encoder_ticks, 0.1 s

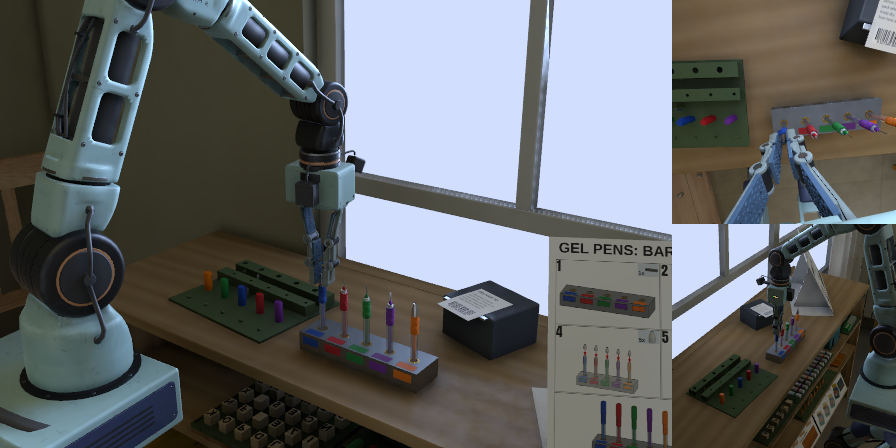R joints 15 15 2 115 -1 50 -17, 439 -92 138, 0 0 -100, 8 -100 0, 10. Torso joints 283. Camera -509 -759 644, 78 52 -34, 56 -83 -1
2215,2221,2072,3351,2042,2618,1854,10,283

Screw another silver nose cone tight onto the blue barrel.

2168,2221,2020,3351,2059,2618,2150,0,283
